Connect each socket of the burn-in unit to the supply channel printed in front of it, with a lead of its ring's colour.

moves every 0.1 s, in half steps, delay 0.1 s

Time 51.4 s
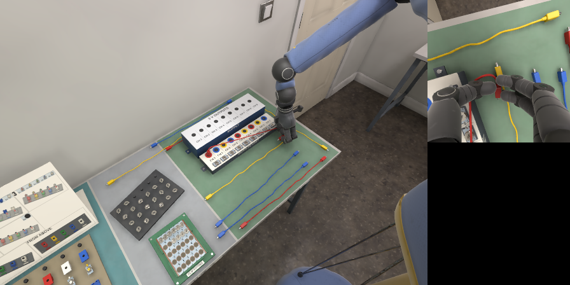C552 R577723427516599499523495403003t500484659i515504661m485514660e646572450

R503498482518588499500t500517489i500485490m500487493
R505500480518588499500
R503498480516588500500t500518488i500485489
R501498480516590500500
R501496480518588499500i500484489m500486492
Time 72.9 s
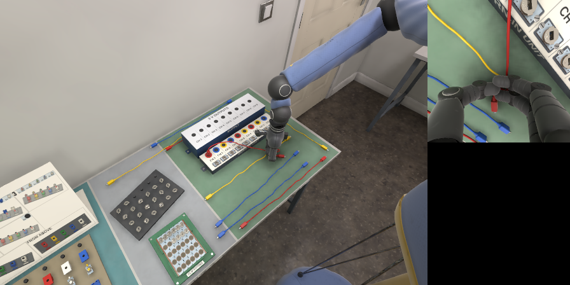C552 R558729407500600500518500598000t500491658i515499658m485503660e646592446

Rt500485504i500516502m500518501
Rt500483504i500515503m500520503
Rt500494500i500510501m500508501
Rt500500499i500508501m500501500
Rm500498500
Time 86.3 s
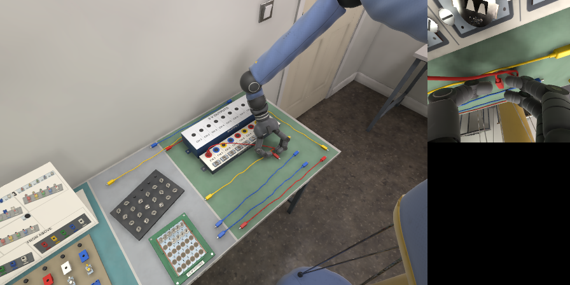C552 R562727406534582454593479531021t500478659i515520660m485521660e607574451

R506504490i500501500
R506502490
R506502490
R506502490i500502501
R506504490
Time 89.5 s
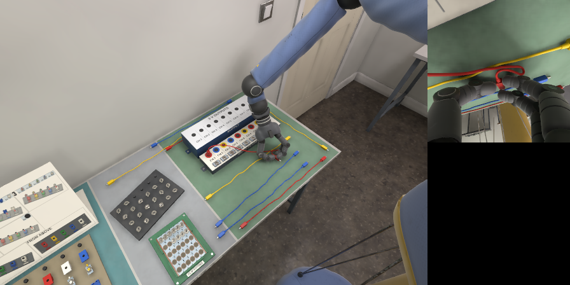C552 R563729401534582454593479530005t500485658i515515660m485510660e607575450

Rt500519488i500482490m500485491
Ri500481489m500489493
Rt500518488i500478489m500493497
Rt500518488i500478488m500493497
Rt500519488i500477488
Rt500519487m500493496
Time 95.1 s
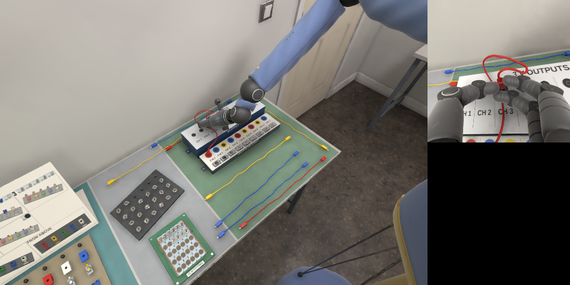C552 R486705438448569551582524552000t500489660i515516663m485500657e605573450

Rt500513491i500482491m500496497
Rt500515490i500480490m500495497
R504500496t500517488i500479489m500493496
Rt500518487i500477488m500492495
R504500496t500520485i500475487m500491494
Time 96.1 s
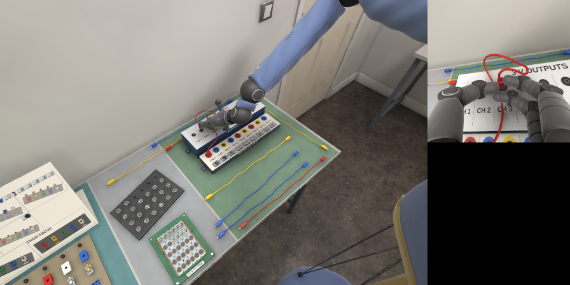C552 R487706437449570551583522552000t500489659i515517663m485499657e605573450

R504498494500500492500t500519486m500492494
Rt500516489i500478488m500494496
R504500496t500518487i500477487m500493495
Rt500520485i500475486m500491494
Rt500521484i500474485m500490493
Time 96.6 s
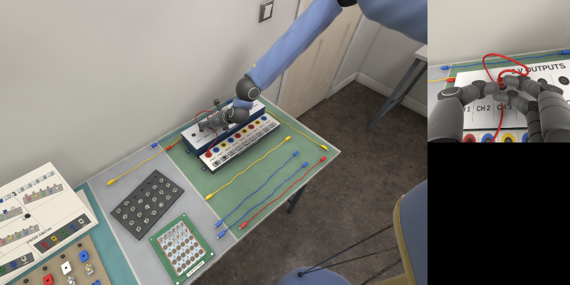C552 R487706436452572551583519552000t500489659i515517663m485499657e603573450

hold
hold
R502502498
R502504498
R502506496
R502506496
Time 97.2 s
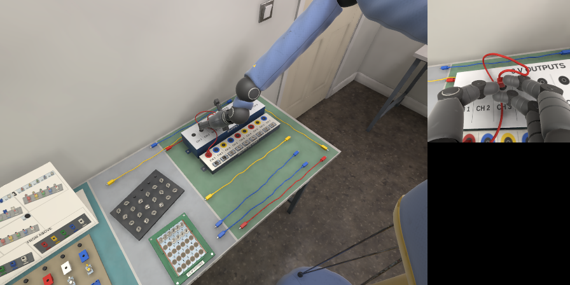C552 R487706436452572551583519552000t500489659i515517663m485499657e603573450

R502506498
hold
hold
R500504498
R500506498
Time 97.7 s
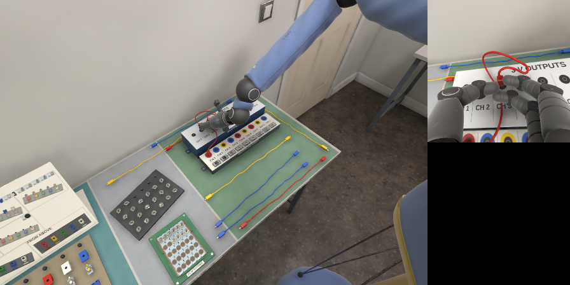C552 R488707436452572551583519552000t500489659i515517663m485499657e602573450

R502508500
R500508500498500498500
R500510500494500494500
R500510500490500490500
R498504500486500486500
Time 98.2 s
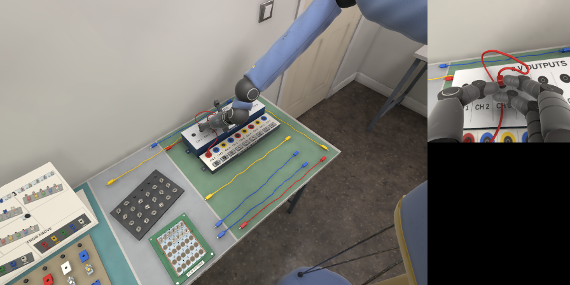C552 R488708436454574549584518551000t500489659i515517663m485499657e601574450

R500500498486500486500
R502500498
hold
hold
R502496498
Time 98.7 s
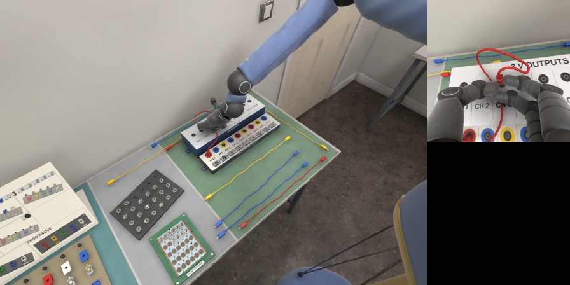C552 R488708436460581543585516550000t500489659i515517663m485499657e600572450

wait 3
Ri500477486m500491493
Rt500516487i500479487m500496495
R502500498t500504495i500490493m500507500
Rt500493500i500500496m500516502
Rt500490501i500502497m500516503
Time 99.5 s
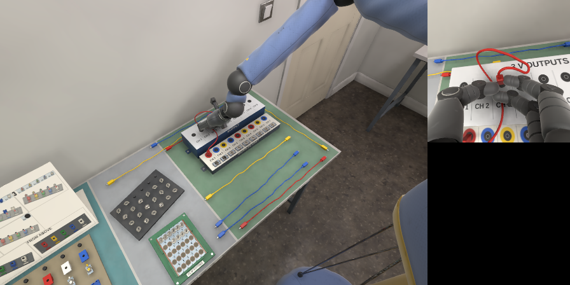C552 R488708436460581543585516550000t500489659i515517663m485500657e600572450

Rt500490500m500516503
Rt500494500i500503500m500514504
Rt500499499i500501500m500513504
Rm500512505
Rm500511505
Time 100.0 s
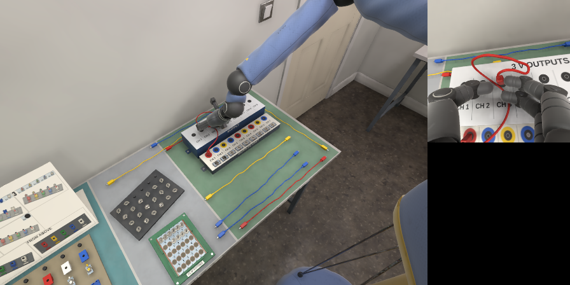C552 R487708436460581543585516550016t500479659i515519660m485516657e600572450

R502498500500502498500
R502494502488506492500m500510505
R498490506476512485500m500509505
R498484508467516479500
R498482506465516477500m500503503
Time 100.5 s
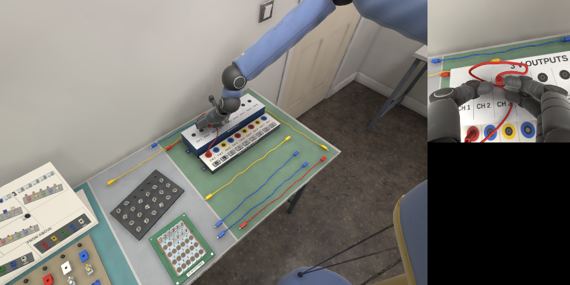C552 R487708436467587536588515544019t500480658i515519660m485523661e598571450

R496480506465516477500m500497499
R496478506465518477500m500493497
R496478506465518475500m500493497
R496480506467516477500m500495498
R496484502478510485500
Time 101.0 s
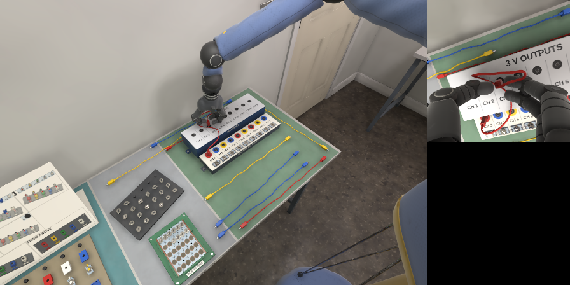C552 R487704438490599509596507526018t500480658i515519660m485521661e591569448

hold
R502494496498502498500
hold
hold
R498494498t500501500i500498500m500497500
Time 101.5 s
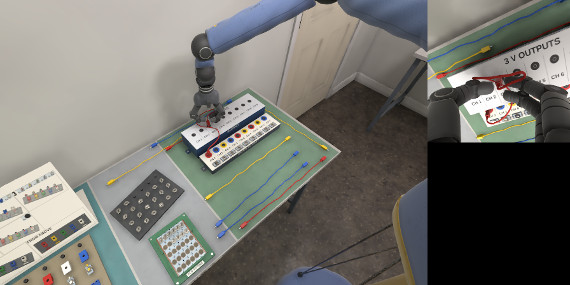C552 R487702438497600499598503521017t500480658i515519660m485519660e587569447

R496494496t500504500i500495500m500495500
R498494496m500495500
Rt500504500i500495500m500495500
R502496498t500504500i500495500m500495500
R502498498i500495500m500495500
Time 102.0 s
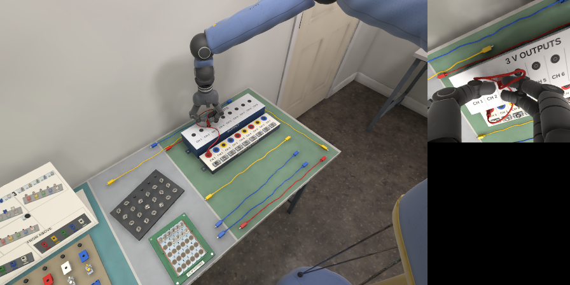C552 R486702438497600499598503521008t500484658i515514660m485514660e587569447

Rt500504500i500495500m500495500
Rt500504500i500495500m500495500
R502498496t500504500i500495500m500495500
Rt500504500i500495500m500495500
R502498498t500504500i500495500m500496500
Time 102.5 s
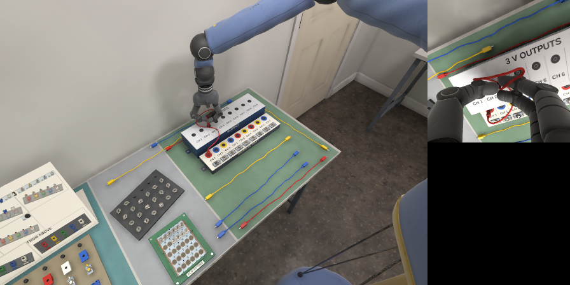C552 R486702438497600499598503521000t500489658i515507660m485507660e586569447

R502500498t500504500
R502504498t500504500
R502508498t500500499
R502512498t500507495i500492495m500492495
R504518498t500514490i500486491m500486491
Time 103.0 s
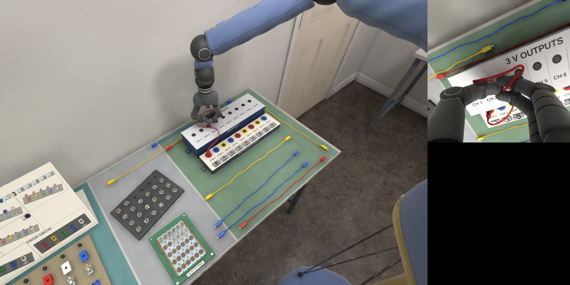C552 R486703438497600499598503521000t500492658i515504661m485505661e586569447

R504522498t500519487i500483488m500483488
R506524498t500517490m500484490
R508526498e490508496
R508526498i500486492m500486492
hold
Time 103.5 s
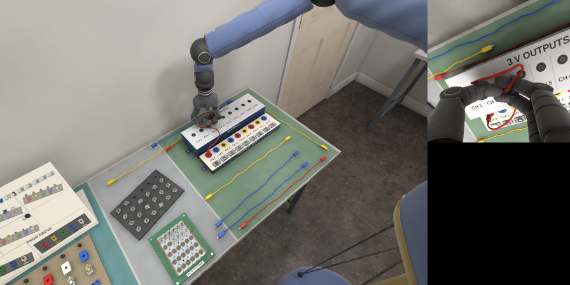C552 R485706438497600499598503521000t500495654i515501657m485501658e584570446

R510520500500500500500
hold
hold
R508514500t500513494i500489494m500489494
R506508498t500501499i500501498m500501498
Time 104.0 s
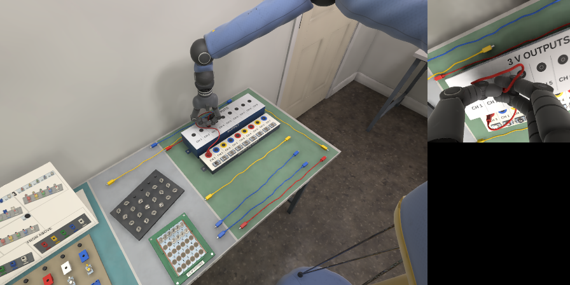C552 R485706438497600500598503521000t500495654i515501657m485501658e584570446

R504502498t500488504i500515502m500515502
R502496498t500483505i500519502m500519502
R504492496i500520504
R506492496i500517503m500515503
R506488498i500513503m500507502
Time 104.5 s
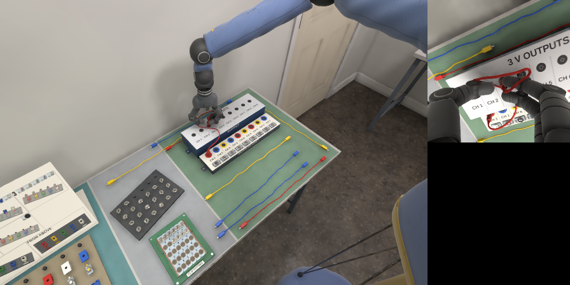C552 R485706438497600499598503521017t500479658i515519659m485518659e584570447

R506482500i500503501m500502501
R508480500i500497500m500499500
R510482500502498502500
R508490496514492510500i500496500
R508498492529486517500i500497500
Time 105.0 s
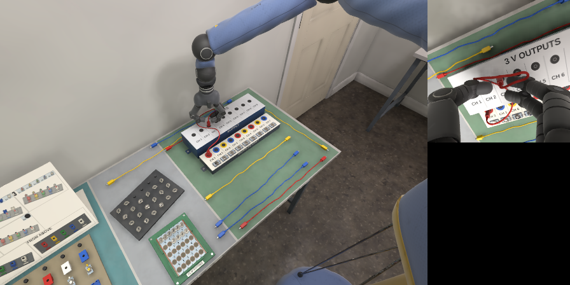C552 R487702438495600501597504522022t500477659i515522660m485522660e588568447

R510502490535484521500
R510502490535484523500i500499500
R508500490535484523500
R506500490535484523500i500501500
R506502492535484523500
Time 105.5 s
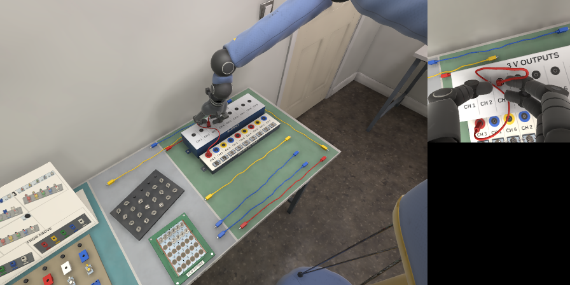C552 R488703437474592530591513539021t500477659i515520661m485522660e597569450

R508500492531484523500
R512486488520490515500e528498505
R516472486
R514458484
R515454482
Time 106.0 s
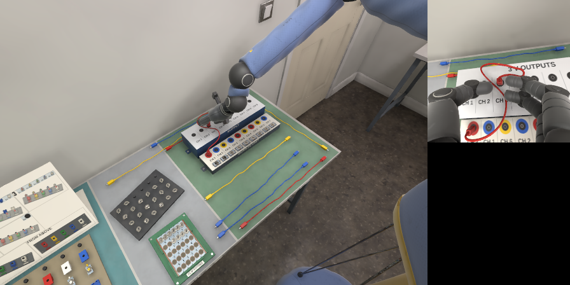C552 R490700435460581543585516550021t500478659i515521661m485522660e604569451

R512468488
hold
hold
hold
R506470486t500496500i500504500m500504500
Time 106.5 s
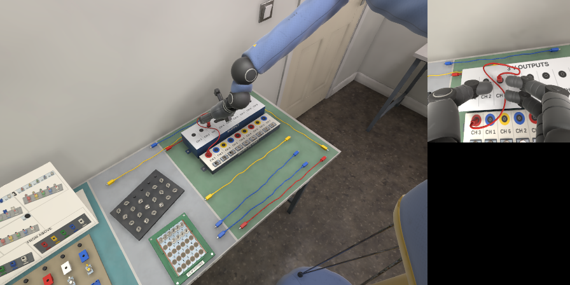C552 R492695433460581543585516550021t500478659i515521661m485522660e608568451

R505446476496504502500t500492500i500508500m500508500
R487448472482526509500m500507500
R461462475466550517500
R441476480459564519500
R432484486457570519500e436498490
